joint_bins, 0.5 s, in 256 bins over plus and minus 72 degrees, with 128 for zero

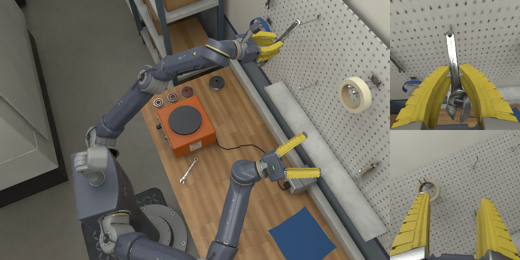R joints 122 39 -95 93 26 -72 -40, 776 -265 775, 90 -13 41, 10 -86 -50, 99. L joints 135 5 -92 34 94 -81 -120, 807 130 856, 95 11 -29, 12 -99 0, 19. Camera 365 -589 1739, 7 48 -88, 96 -28 -7

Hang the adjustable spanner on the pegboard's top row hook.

128 128 128 128 128 128 128 229 128 136 119 148 118 139 142 1
